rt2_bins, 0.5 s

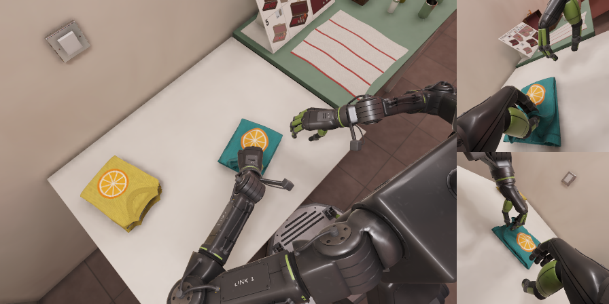R 360 -18 99, 14 14 -98, 70 69 20, 40, tips 15 20 124, 21 74 125, 4 74 125, -13 75 122, -27 77 110. L 383 157 57, 16 -14 -98, -78 59 -21, 1, tips 16 -42 122, 21 -57 125, 4 -59 125, -13 -54 122, -28 -55 109. Base. Camera 109 400 942, 37 -20 -91, -55 -84 -4

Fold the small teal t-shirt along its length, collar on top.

0 128 128 128 128 128 128 149 128 128 128 128 128 128 128 128 128 128 128 128 128 128 128 116 136 126 97 91 105 255 128 127 129 128 128 128 128 128 128 128 128 128 128 128 128 128 128 128
